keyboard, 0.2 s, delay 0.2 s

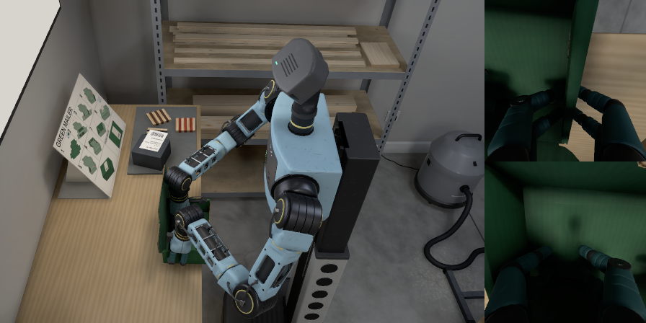R -134 1303 998, 1 100 0, 9 0 -100, 37, tips 18 -27 132, 19 26 132, -19 27 132, -19 -26 132. L -137 1292 847, -23 97 2, 8 4 -100, 6, tips 19 16 128, 19 -6 126, -19 -8 126, -19 12 128. Base. Camera 1324, 4 70 71, 100 -6 0

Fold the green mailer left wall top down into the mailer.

R> a31 w28 i1 q3 x2 L> a22 f1 w29 k1 q3 j4 x3 index 0 -1 1 middle 0 -1 0
